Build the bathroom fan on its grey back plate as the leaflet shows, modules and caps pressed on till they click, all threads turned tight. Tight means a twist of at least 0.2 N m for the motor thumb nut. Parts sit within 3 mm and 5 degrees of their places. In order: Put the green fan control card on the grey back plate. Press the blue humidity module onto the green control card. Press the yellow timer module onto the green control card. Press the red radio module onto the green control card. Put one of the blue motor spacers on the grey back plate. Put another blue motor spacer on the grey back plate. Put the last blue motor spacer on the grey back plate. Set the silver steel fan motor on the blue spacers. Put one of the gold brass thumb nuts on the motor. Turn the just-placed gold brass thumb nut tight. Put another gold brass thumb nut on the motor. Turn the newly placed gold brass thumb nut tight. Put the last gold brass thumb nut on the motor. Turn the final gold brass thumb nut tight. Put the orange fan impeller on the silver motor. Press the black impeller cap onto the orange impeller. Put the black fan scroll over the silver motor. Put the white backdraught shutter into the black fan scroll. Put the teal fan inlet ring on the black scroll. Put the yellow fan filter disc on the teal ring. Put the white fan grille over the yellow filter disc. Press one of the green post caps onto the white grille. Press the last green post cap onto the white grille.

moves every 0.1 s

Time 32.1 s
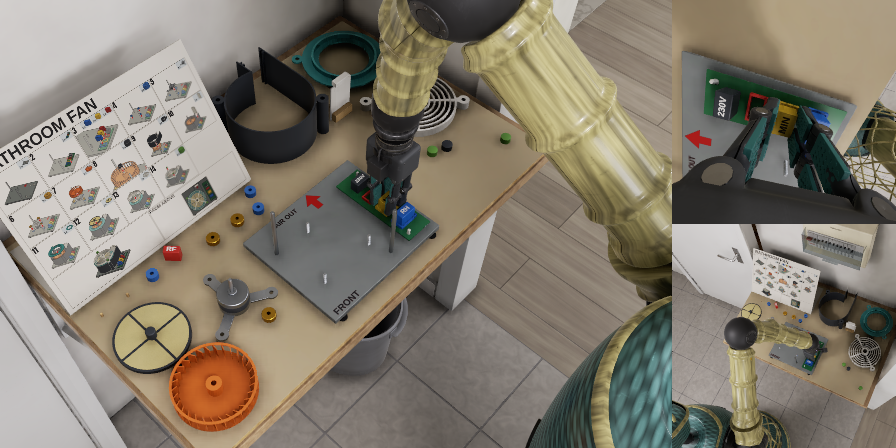C553 R523774469500600500573500431023e530613407

hold
R500499499500500500510
R500499499500500500505
R500498500
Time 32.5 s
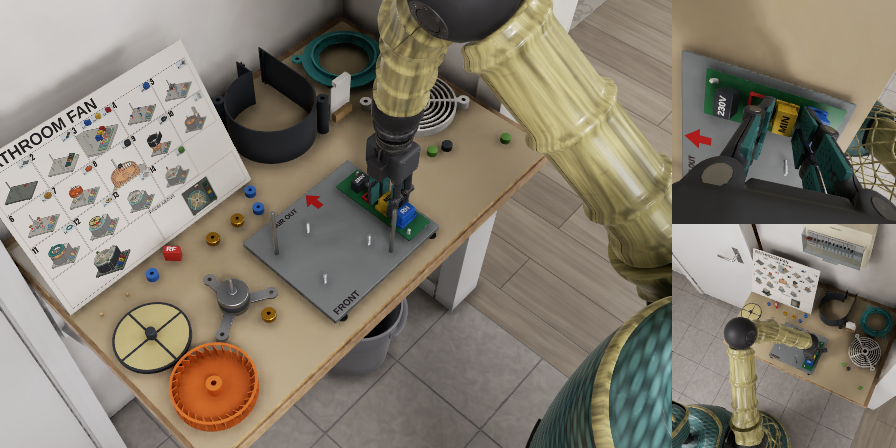C553 R523774469500600500573500431029e530613407

R500497500
R500490500
R499482500500499500496
R493474497500495499500
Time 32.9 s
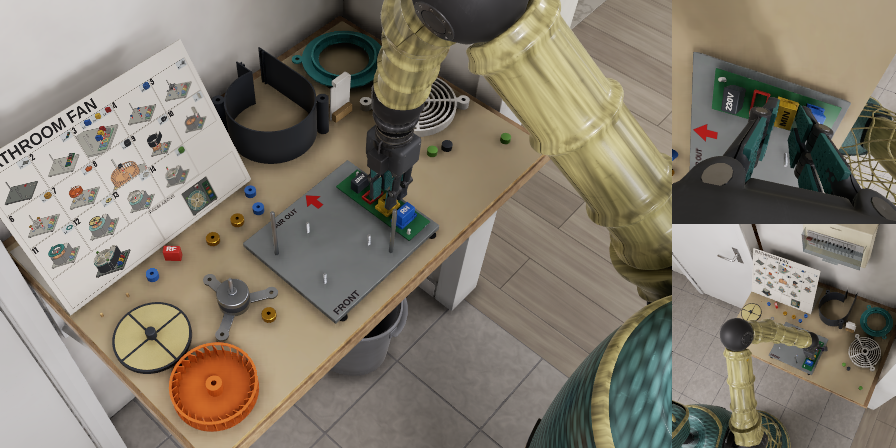C553 R523768469500600500574500433024e531611404

R483470495499489499500
R469472491499480499500
R458477489499472499500e498496475
R453479488500468499500e497498478
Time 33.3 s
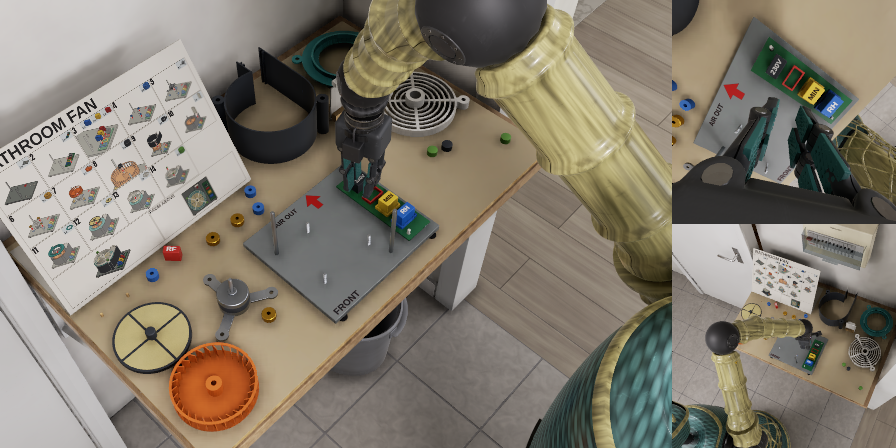C553 R508757466502600499592498461024e531608392

R452480486500467499500e505494491
R451479486500467498500e510491501
R451479487500467499500e506495500
R451480487499467499500
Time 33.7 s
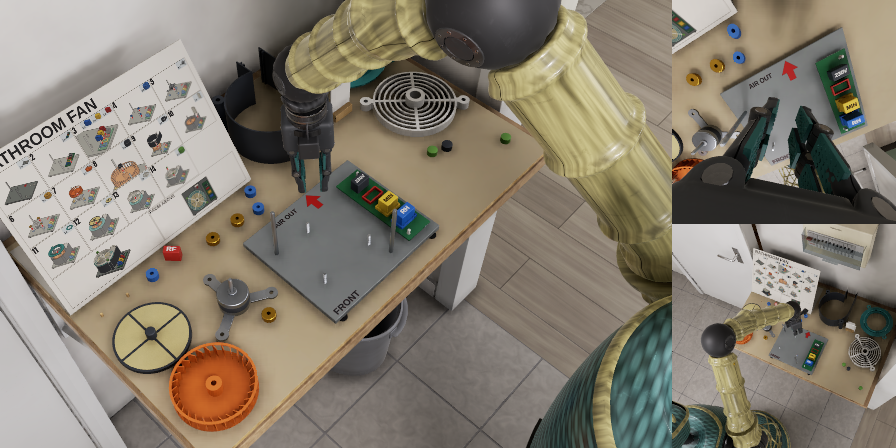C553 R486748460504600501599496512024e533605389

R451482486500467499500
R451492487501468499500
R452505488500468499500
R452517488500468499500
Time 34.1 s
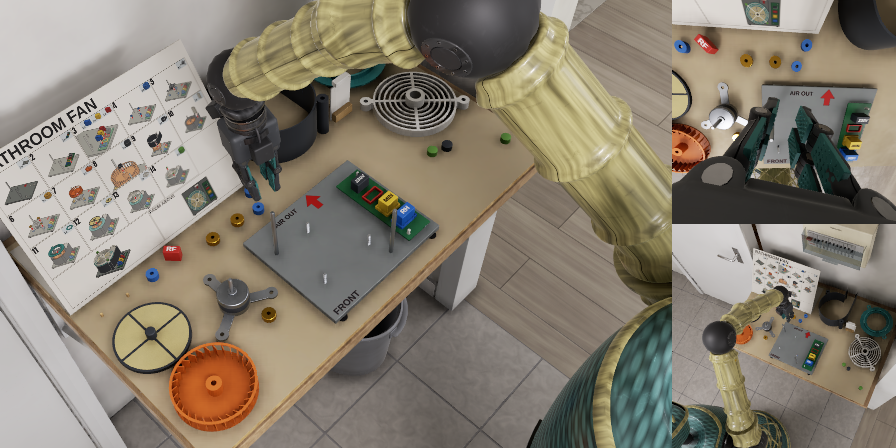C553 R465746454506600504581493558024e529609390

R453524488501469500500
R454526487501469500500
R454525488501469500500
R454526489501469500500
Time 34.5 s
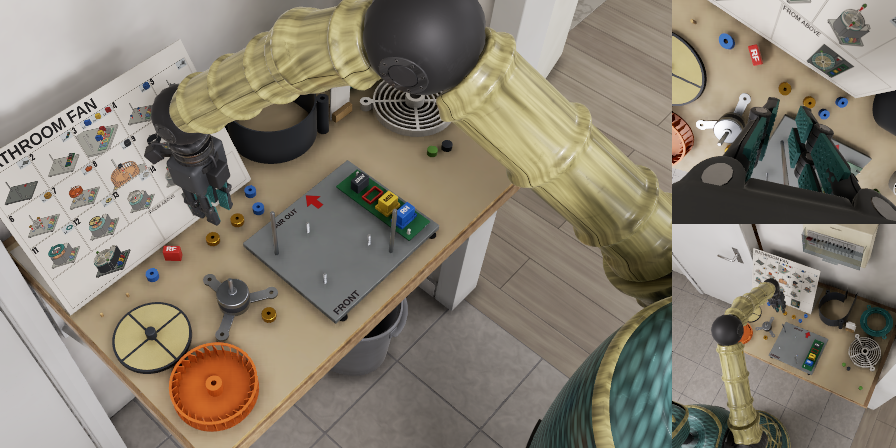C553 R444757449505600507545491589024e520619396

R454527488501469501500
R458528488501472501500
R465528490502476501500
R478525494501484501500
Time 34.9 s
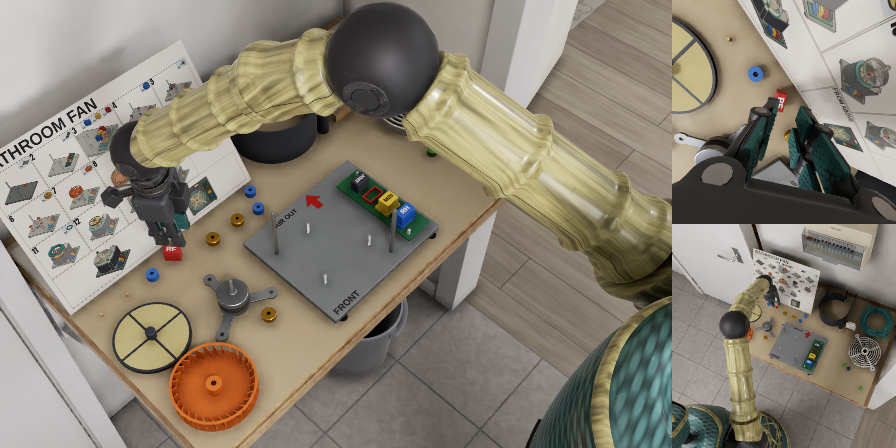C553 R427769444502599510507490599024e511632401

R490520497500493501500
R498511500500498501500
hold
hold
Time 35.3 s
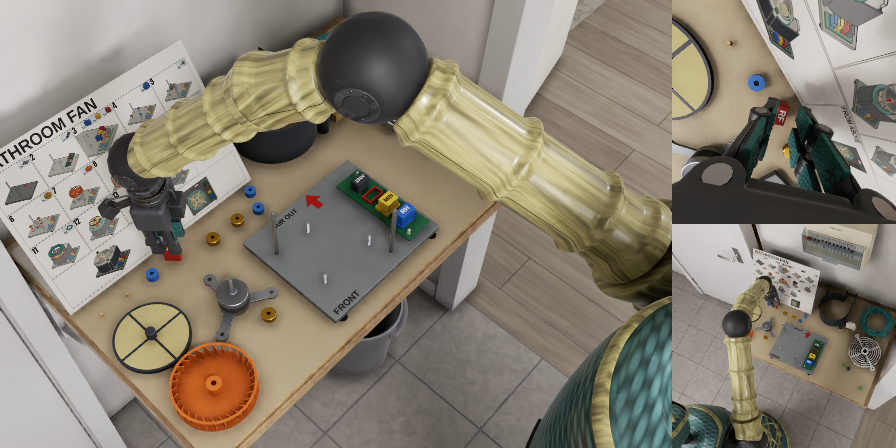C553 R425773444500599510503490599024e509637402

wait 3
R501500500
hold
hold
R501506500
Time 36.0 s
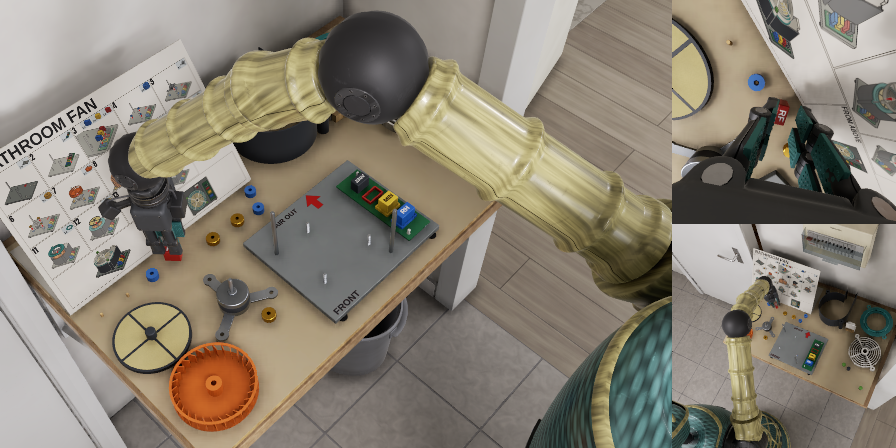C553 R425773444500599510503490599024e509636402

R501512499
R500515499501500500500
R500513499
R500508499
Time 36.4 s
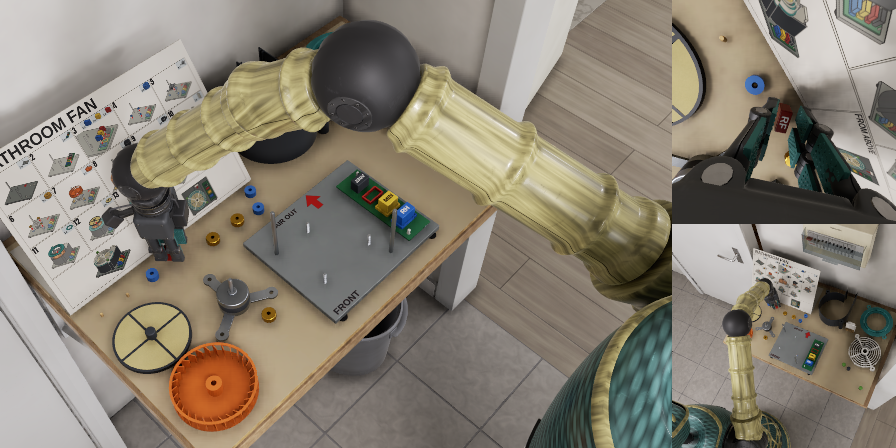C553 R426779444500599511503489599024e507640402

hold
hold
R500500500500500500476
hold
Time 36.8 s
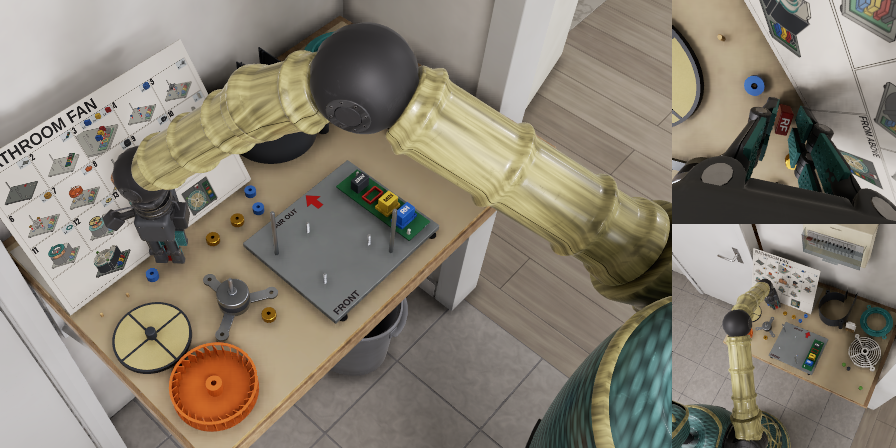C553 R426780444500599511503489599024e507640402

hold
hold
R501498500
R501491500
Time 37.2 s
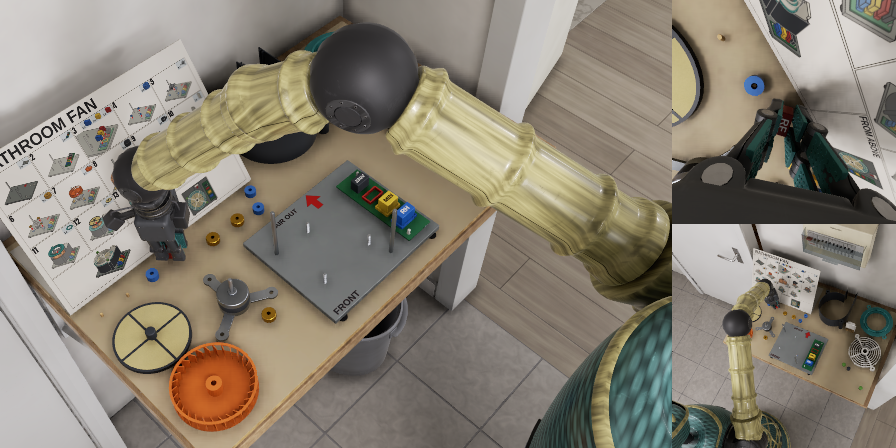C553 R426779444500599511503489599014e507640402

R504483501500499500500
R513477504500496500500
R524476508500493500500
R537481513499491500500
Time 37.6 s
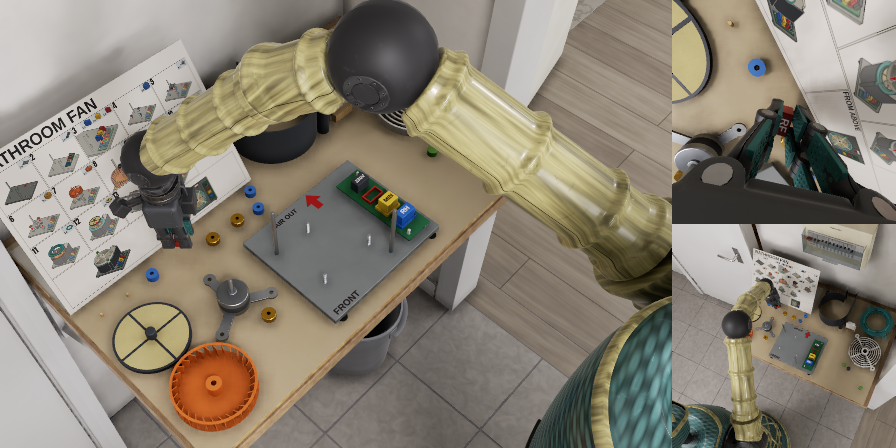C553 R431771446499599511497489599014e513631403

R547487517499488500500
R551492518500487499500
R551494518500487499500
R550494517500487499500
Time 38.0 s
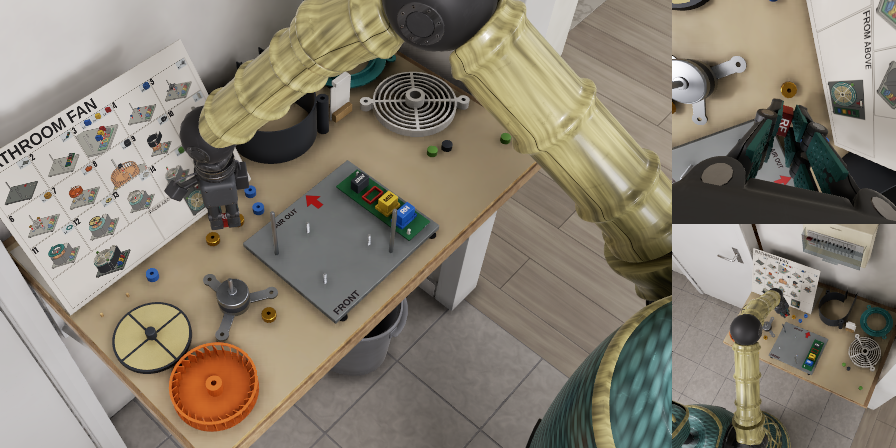C553 R453766454497599510479489597014e527619413

R550494518500486499500
R551494518500486499500e535480522
R551494518500487500500e537482522
R552494518500487500500e539483523
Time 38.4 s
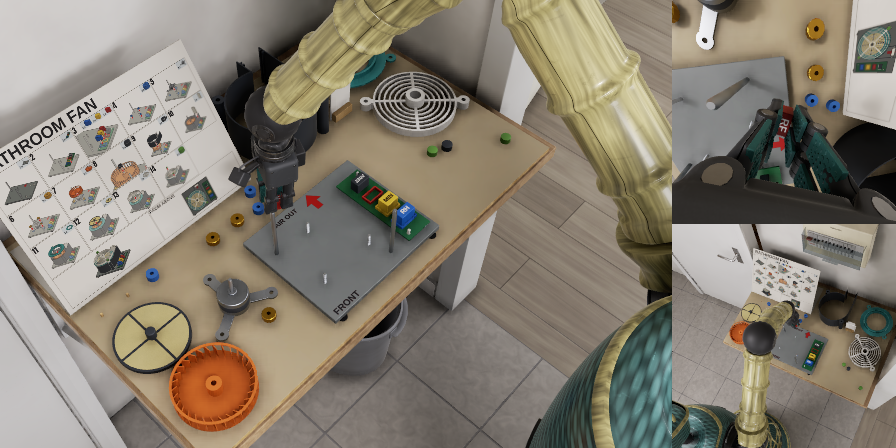C553 R475764462495599510459489590014e543610424

R551494518500487499500e540485524
R550494518500487499500e541487524
R550494518500487499500
R550495518500487499500
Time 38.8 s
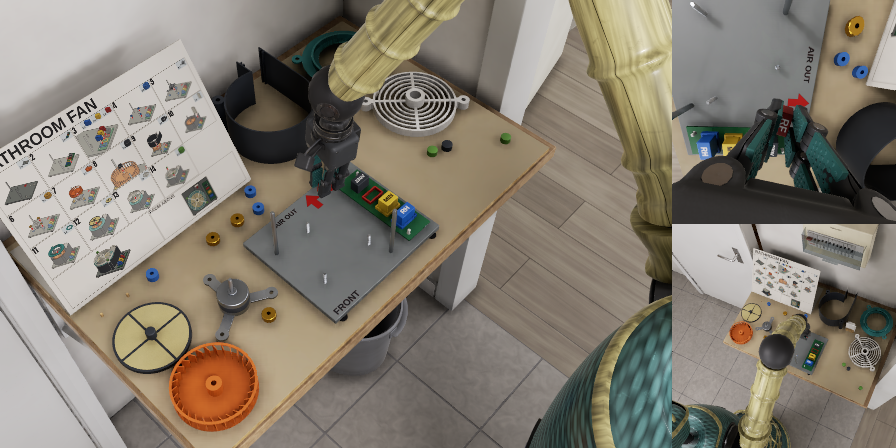C553 R498761469493599508441489580014e562604434

R548498517500487499500
R539508513500489499500
R528517510500493499500
R515521506501496499500
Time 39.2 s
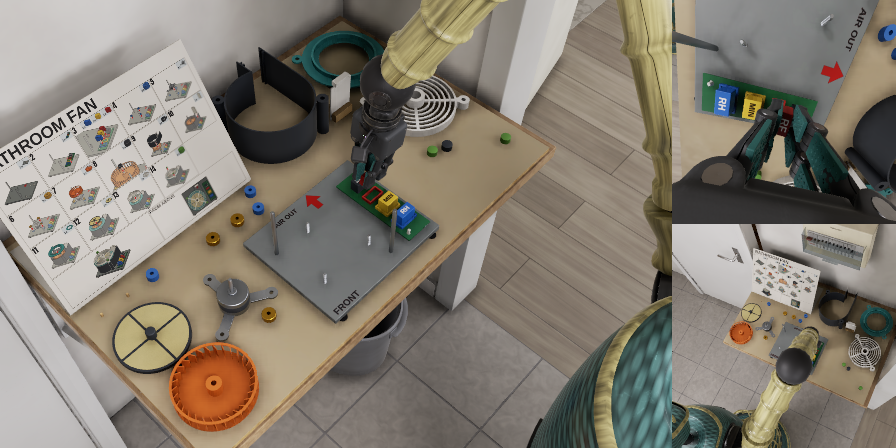C553 R515764476492599507429490570014e576604444

R506519502
R502510500
hold
hold
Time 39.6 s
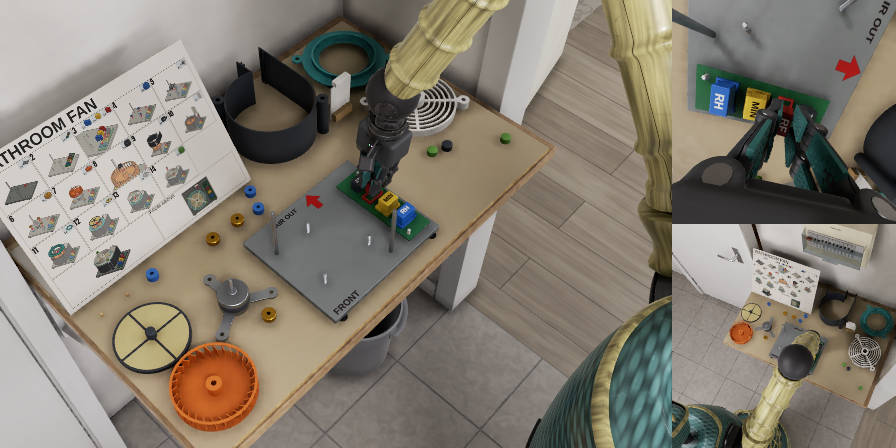C553 R517769476493599507428490568014e572606445

hold
R499500499
hold
R499499499
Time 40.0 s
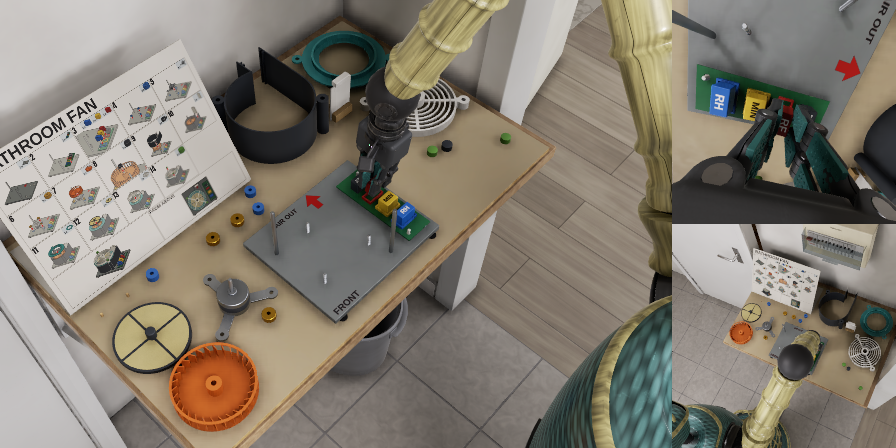C553 R517770476493599507428490569014e572606445

R499499498
hold
hold
hold
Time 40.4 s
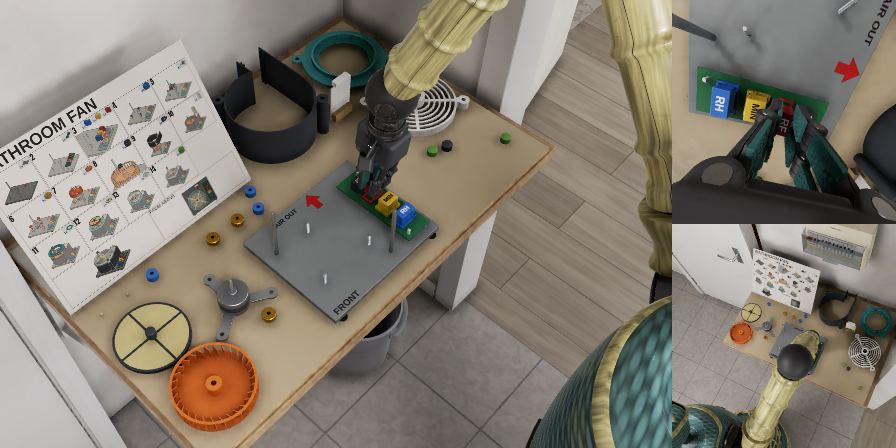C553 R517769476493599507428490569014e572606445

R500503500500500501500
R500507500
R500508500
R499506500
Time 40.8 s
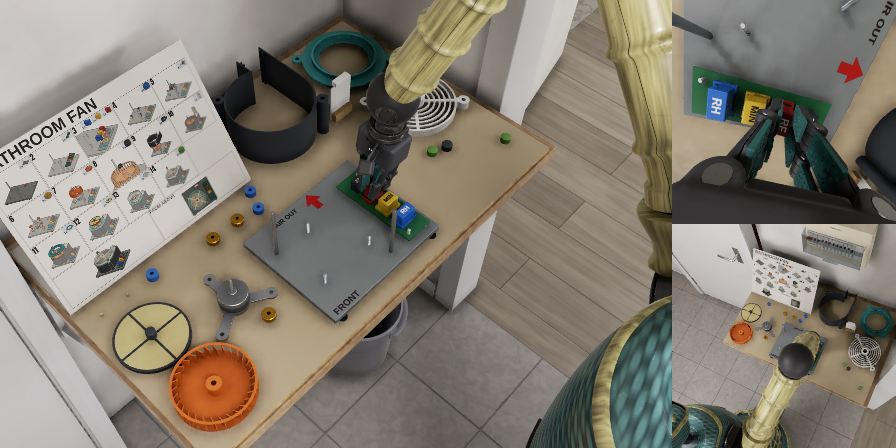C553 R517772476492599507428489569014e571607446

R500506499
R500506499
R500509499
R500512499
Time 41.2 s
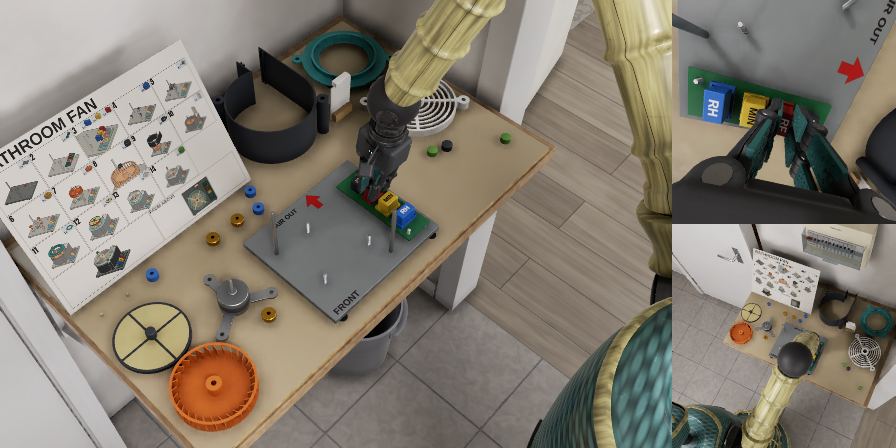C553 R517773476491599508428488568014e569608446

R500515499
R500518500
hold
R500517500
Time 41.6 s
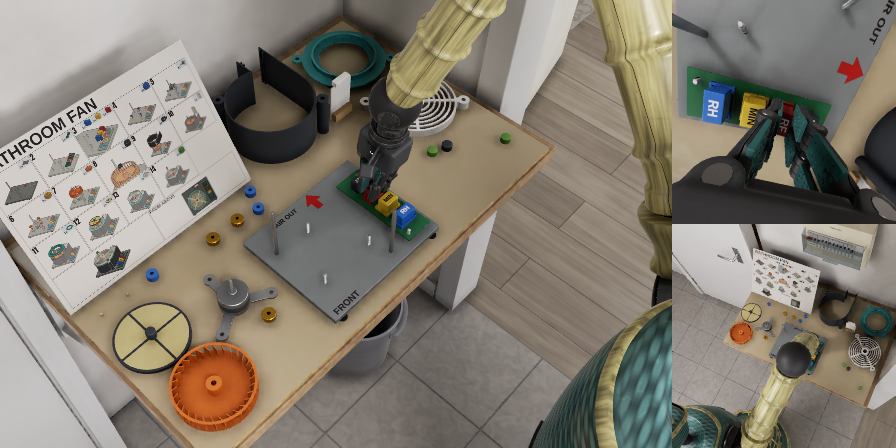C553 R517773476490599509428487568014e569608445

R500511500
R500505500
R500504500
hold
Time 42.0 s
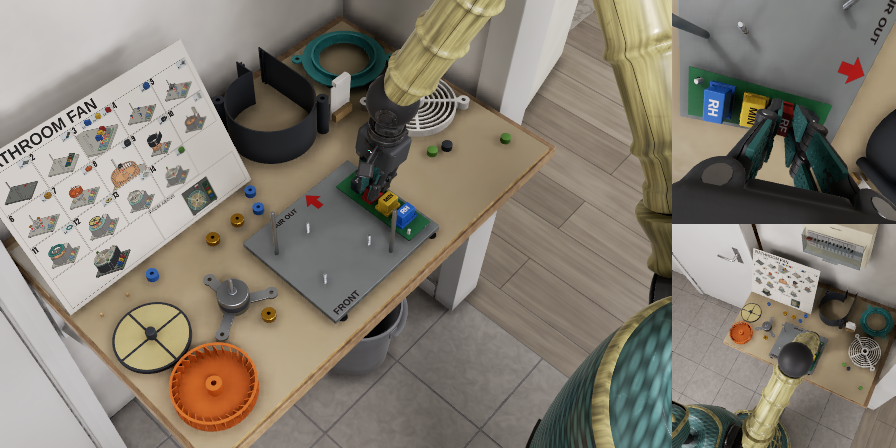C553 R517773476491599507428489568014e570608446

R501504499
hold
R501504500
hold
R501505500
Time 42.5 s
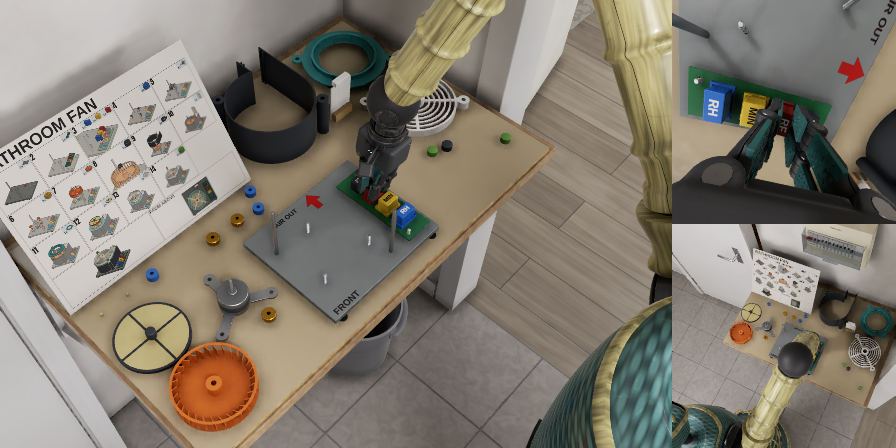C553 R517773476491599508428488568014e570608446

R501508500
R501511500
R501514500
R501517501
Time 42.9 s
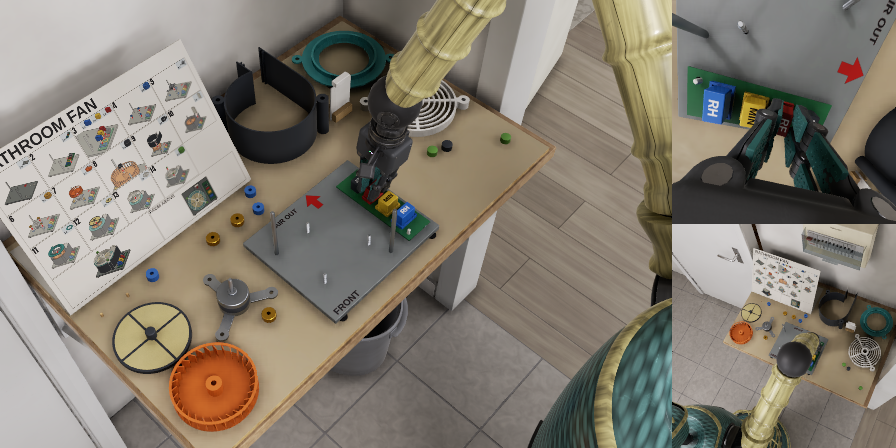C553 R517773476490599509428487568014e569608446

R500520500
R500523500
hold
R500522501
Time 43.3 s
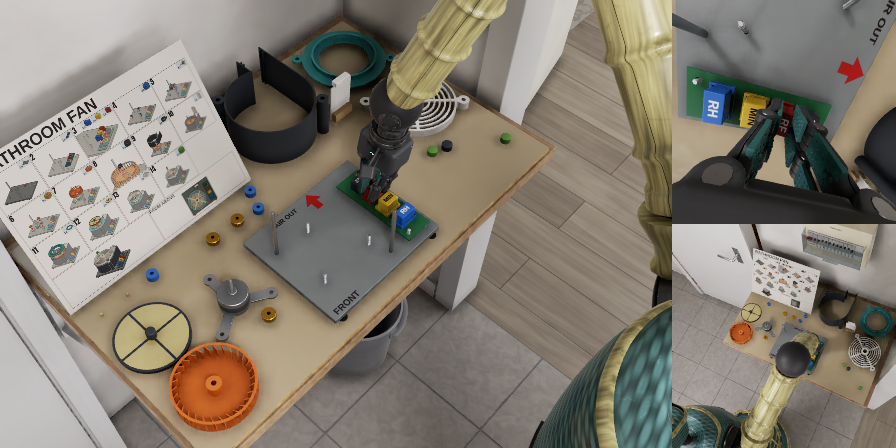C553 R517773476490599509428486568014e568608445

R500513501
R500505501
R500503501
hold
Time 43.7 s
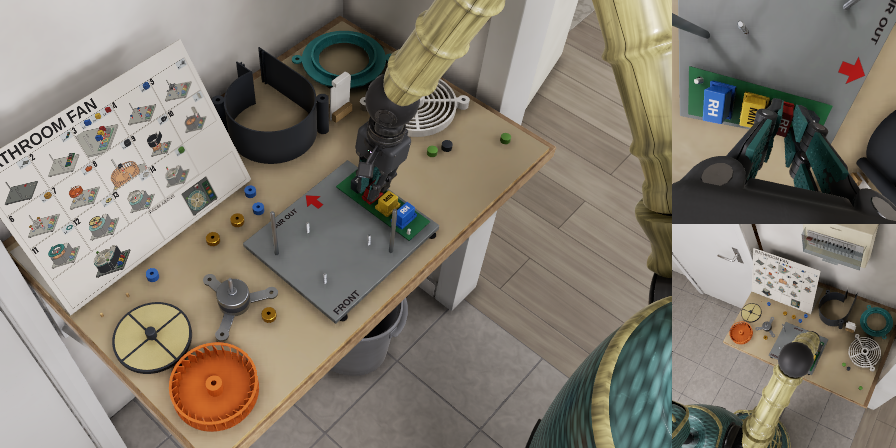C553 R517773476492599507428489568014e570608446

R501503500
hold
hold
R501504500
R501505500
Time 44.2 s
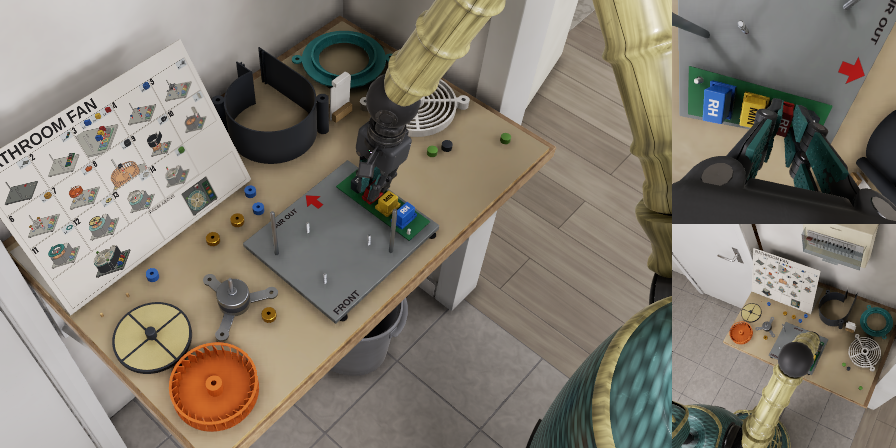C553 R517773476491599508428488568014e570608446

R501508500
R501512501
R501515501
R500519500
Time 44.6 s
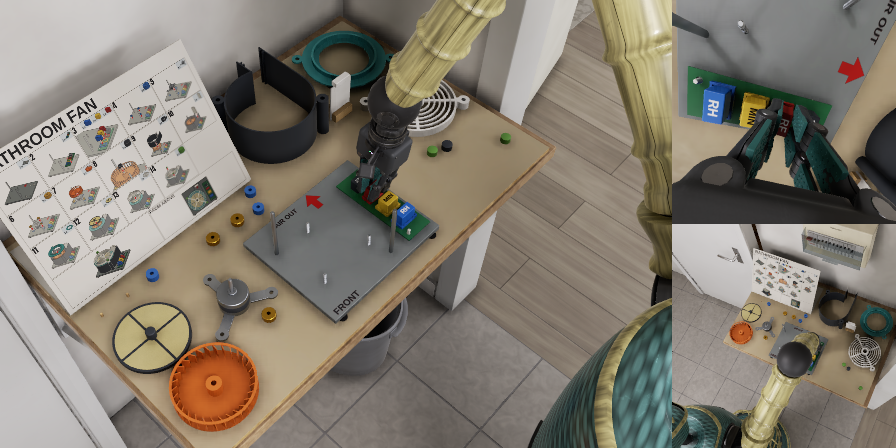C553 R517773476490599509428487568014e569608446

R500522500
R500525501
R500526501
R501524501
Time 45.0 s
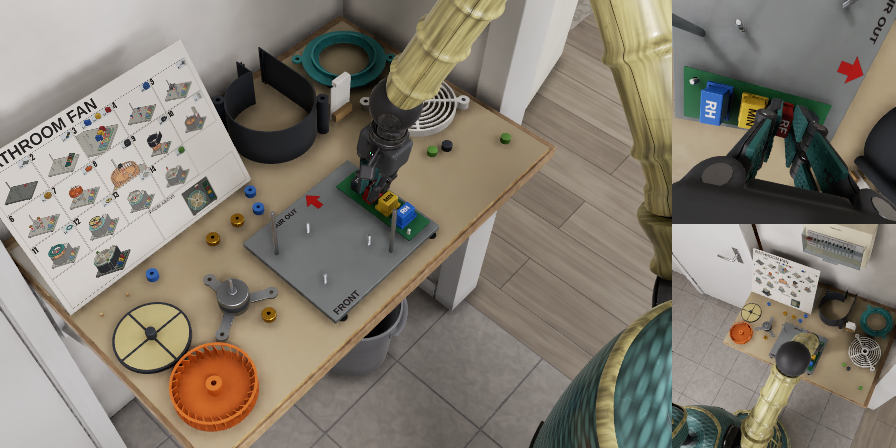C553 R516774476489599509428486568015e568609446

R501511500
R501499500
R501497499
R500497499499500500500
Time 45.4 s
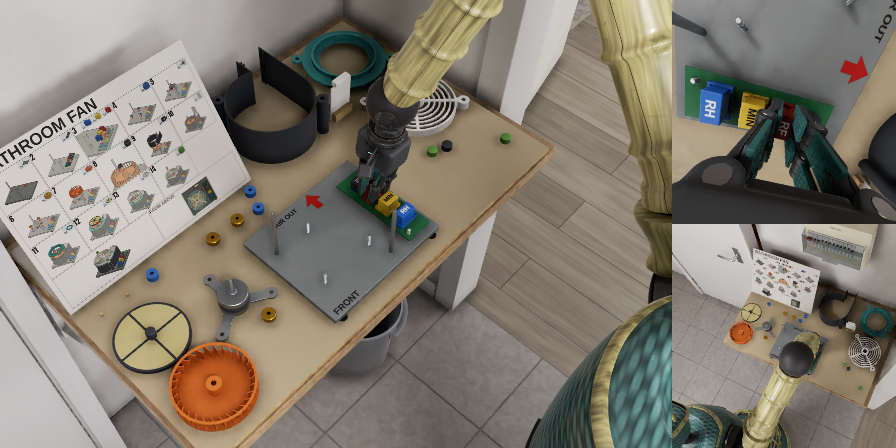C553 R517774476492599507428489568014e569609446

R501498500
hold
R500501500
R499502499500501500500
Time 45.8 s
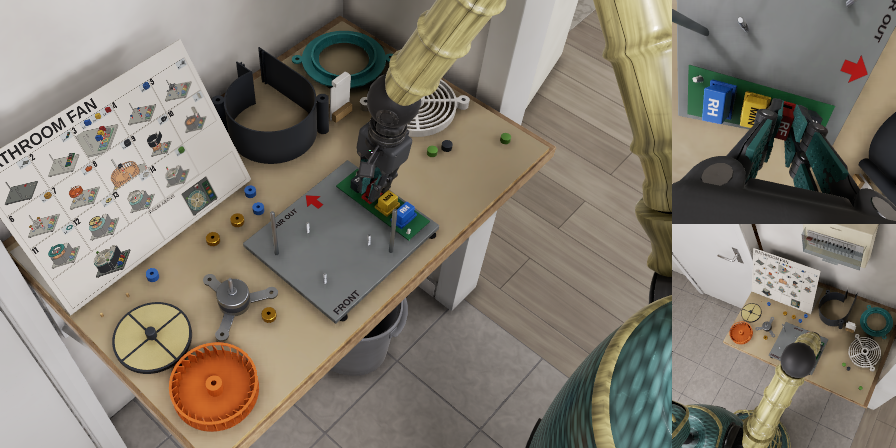C553 R517774476491599506428489569014e571609447

R499504499
R499506500
R499507500
R499509500
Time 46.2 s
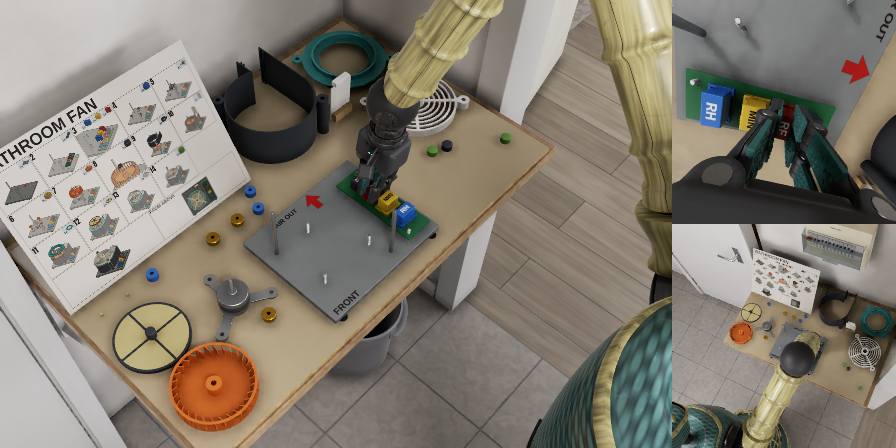C553 R517775476491599507429489569014e569610448

R499511500
R499512500
R499514500
R500513500
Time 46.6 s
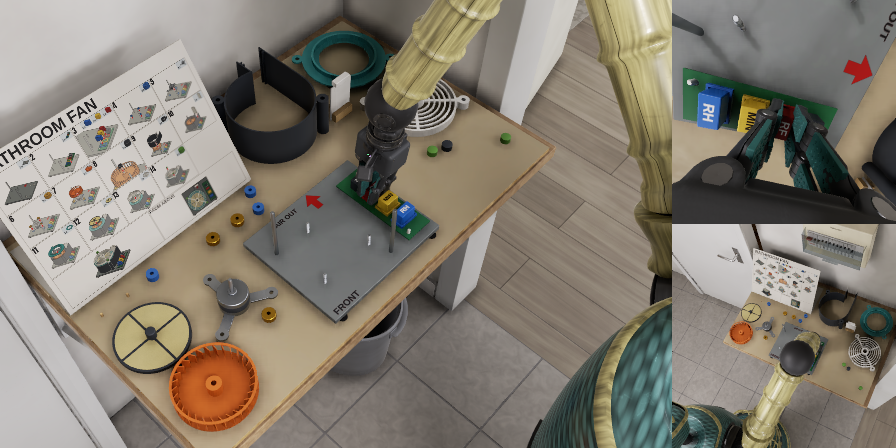C553 R517776476492599507428489569014e568610448

R500511500
R500502500
R500493500
R500491499
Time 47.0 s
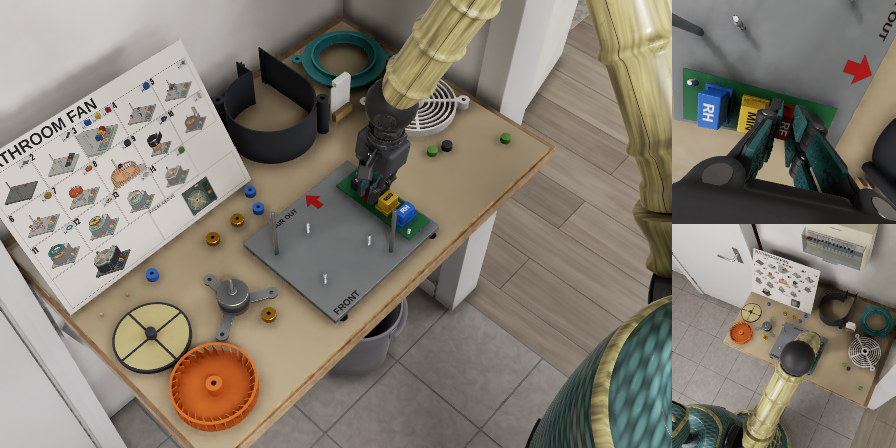C553 R517775476492599506428490569014e569610448

R499493499
R500497500
hold
R500500501
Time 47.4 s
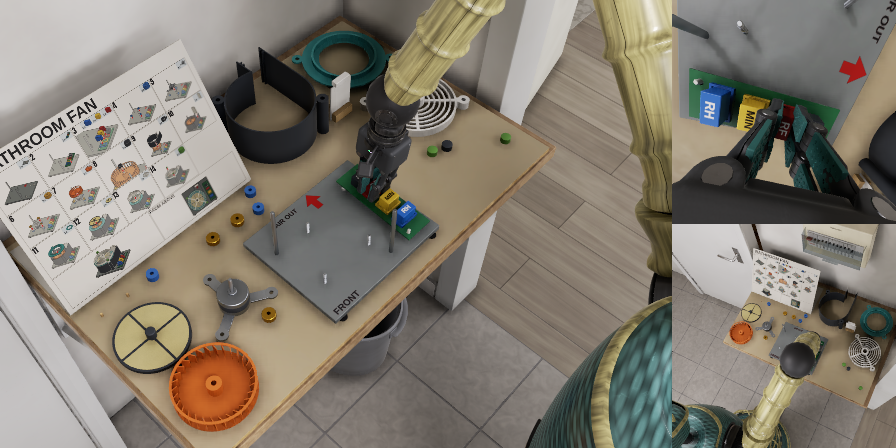C553 R517773476492599506429490569014e571609447

R499501501499500499500
R498503501498500497500
R498504501498500497500
R498504500498500498500
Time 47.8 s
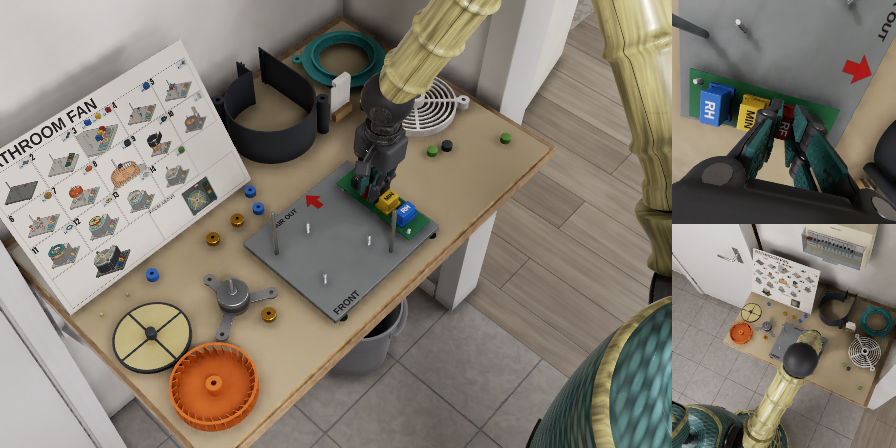C553 R516775476495600503428494570014e571611450

R499503500498500498500
R499503500
hold
R499500500500500500500
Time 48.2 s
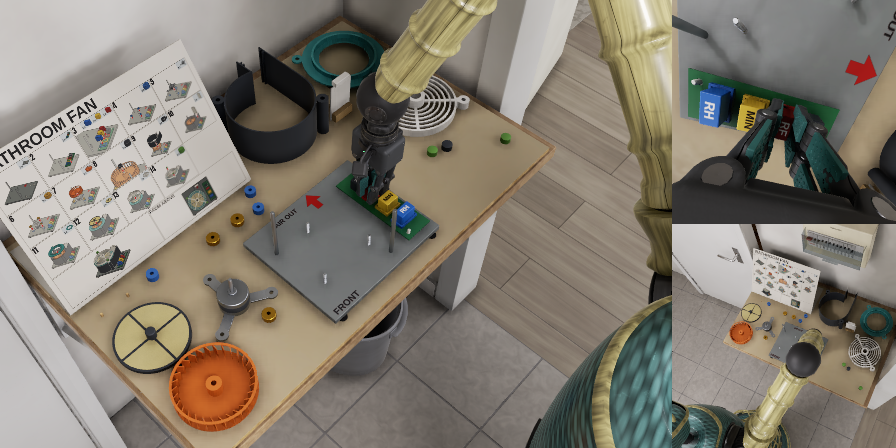C553 R516776476497600501428497570014e571612452

hold
hold
R500500500500500500510
R500500500500500500504
hold
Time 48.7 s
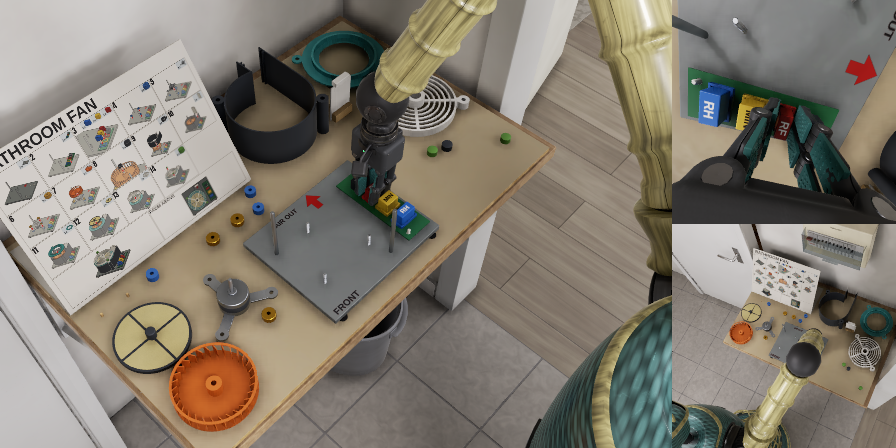C553 R516776476498600501428497570020e571612452

R500499500
R500497499
R500493499
R500490499
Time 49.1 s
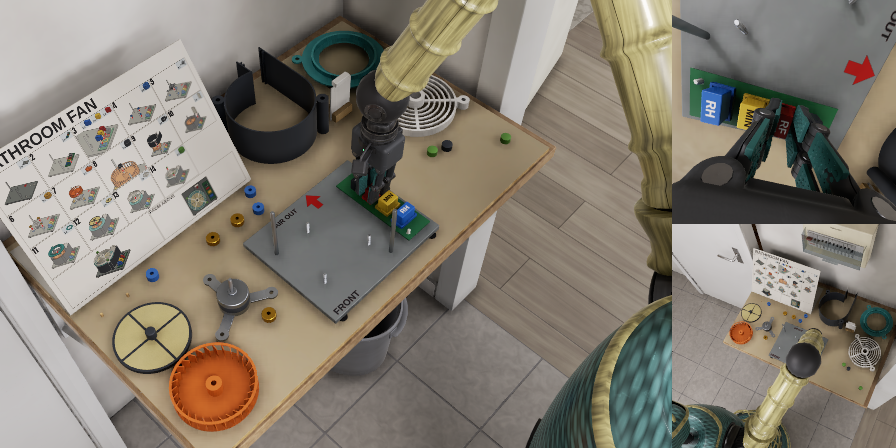C553 R516774476497600501428497570018e572612451

R500487500
R499484500
R497482499
R489483498500502500511
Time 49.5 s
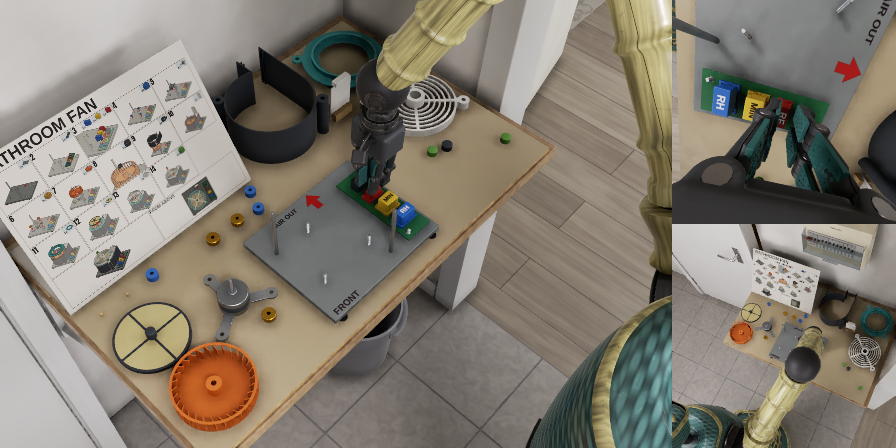C553 R516768476497600501428497570018e576608449

R477485497500503500500
R464492496500505499500
R455500496499506499500
R448506495499507499500
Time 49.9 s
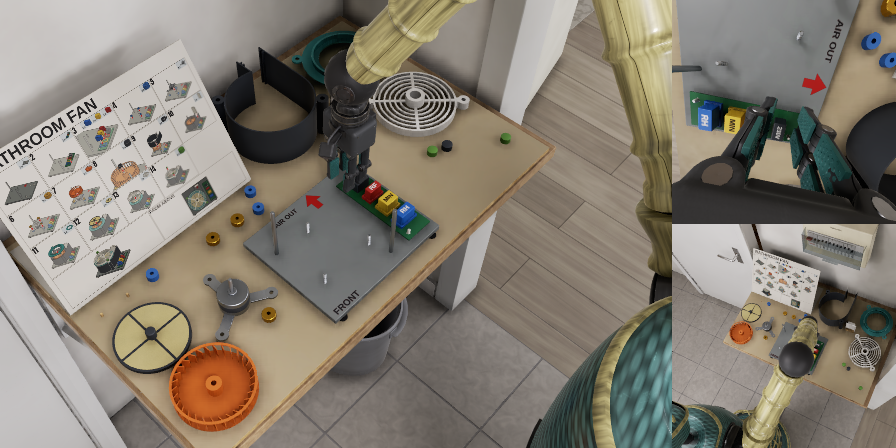C553 R501764475498600501433498575029e568609446

R447510495499507500500
R446511494500507500500
R447511494500507500500
R449513494500507500500
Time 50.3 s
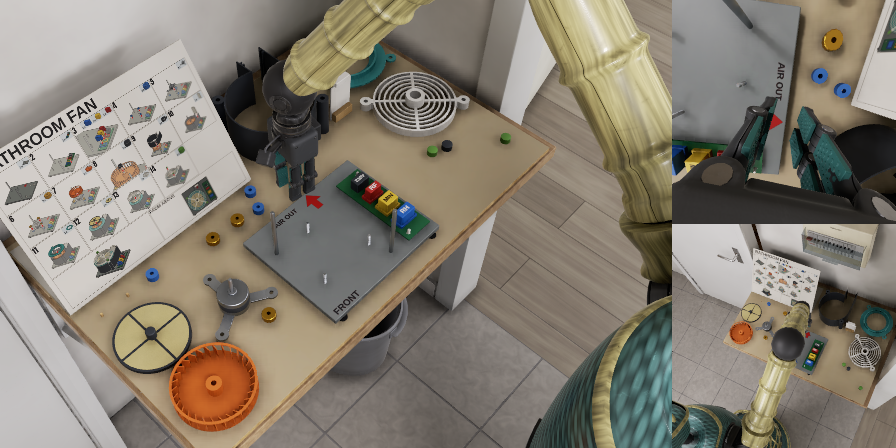C553 R478769473500600500442500582029e550619444

R455515495500506500500
R466517497500504501500
R481517498500502501500
R493513500500501501500
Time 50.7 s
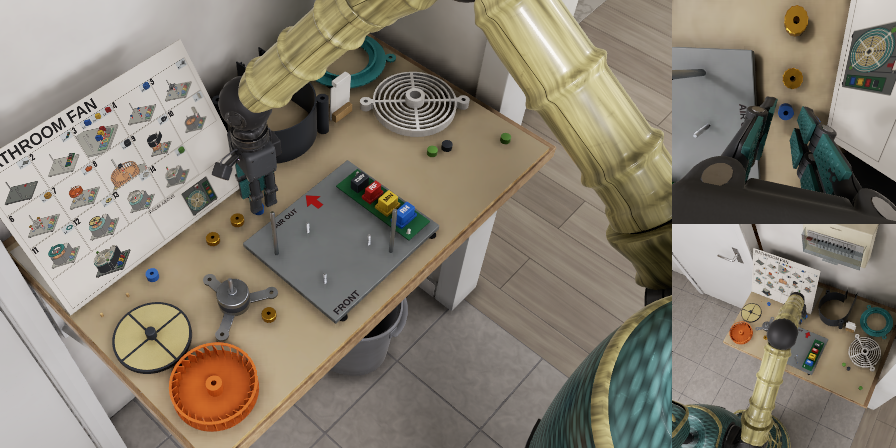C553 R462776471501600500448500585029e537628442

R499506500
hold
hold
hold
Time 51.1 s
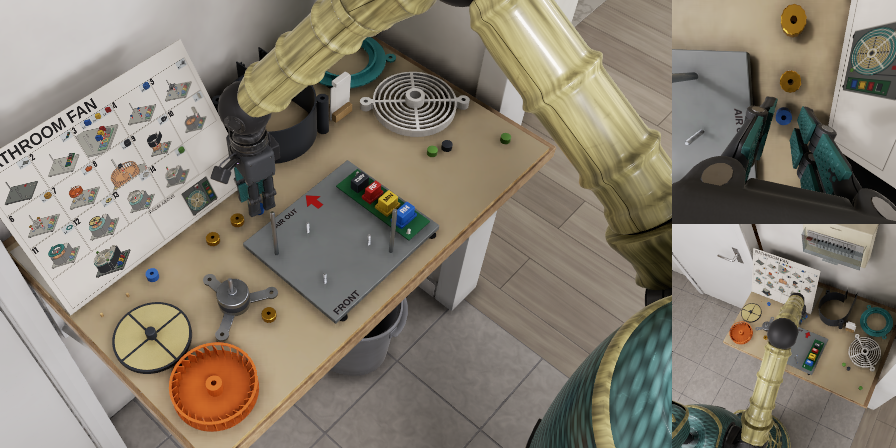C553 R462778471500600500448500585029e536629442

hold
hold
R502499502
hold
R501500501
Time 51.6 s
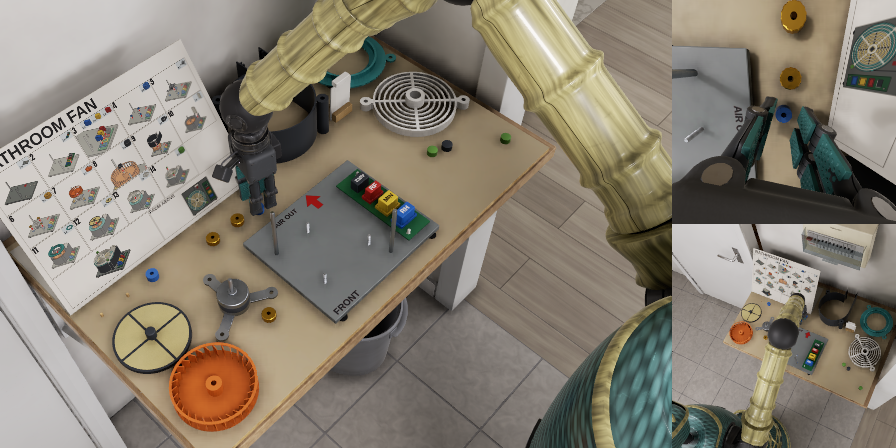C553 R463778472500600500448500585029e537629443

hold
R499500499
hold
R500504498
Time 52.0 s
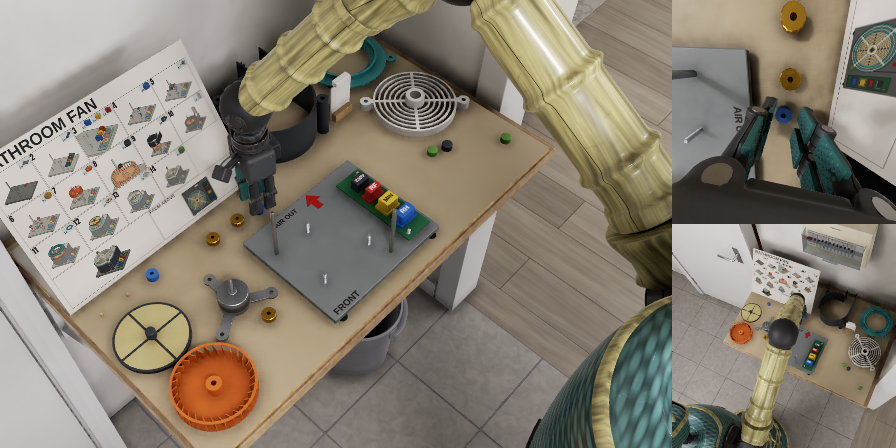C553 R462778472500600500448500585029e537629443

R499510498
R499513499
R499512500
R500507500500501500500
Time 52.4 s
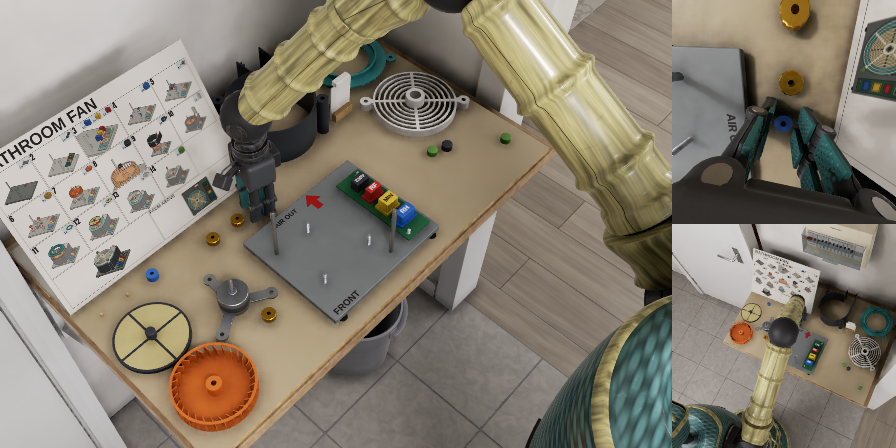C553 R462783472500600500448500585029e534632443

hold
R500500499500500500500
R500500499500500500471
hold
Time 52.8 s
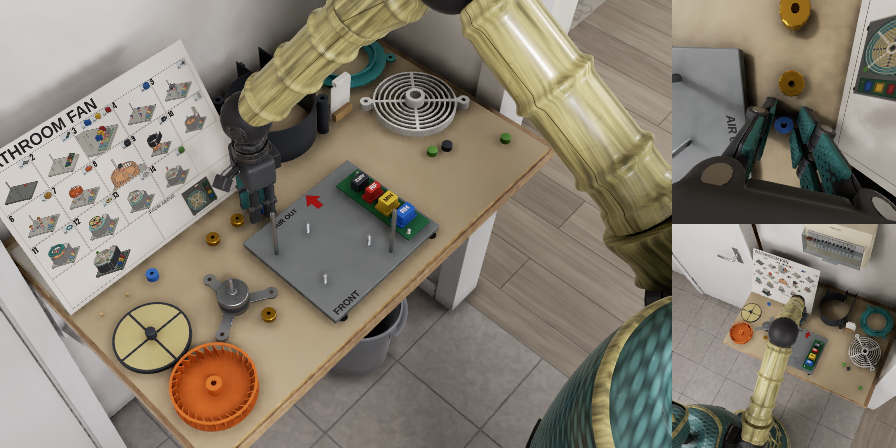C553 R462783471500600500449500586021e534633443

hold
hold
R500499500
R500493500
